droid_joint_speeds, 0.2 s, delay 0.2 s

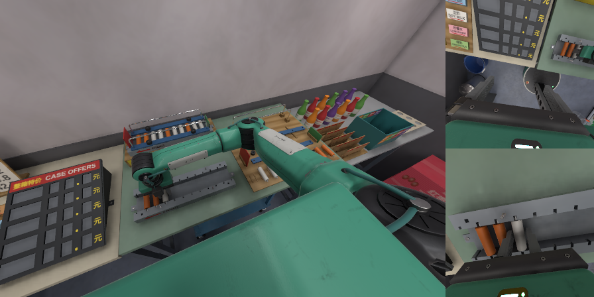R joints 68 5 -92 96 -112 88 92, 454 103 872, 0 0 -100, -1 -100 0, 28. L joints 19 104 -1 132 112 -94 41, 352 414 1173, 0 0 -100, 0 -100 0, 110. Torso joints 688. Base. Head -22 50. Camera 126 -26 1475, 59 -24 -77, -37 -93 0

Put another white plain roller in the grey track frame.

[0.10, 0.06, 0.09, 0.15, 0.10, 0.11, 0.05, 0.74, 0.00, 0.00, 0.00, 0.00, 0.00, 0.00, 0.00, 0.00, 0.000, 0.000, 0.000, 0.00, 0.00, 0.00]
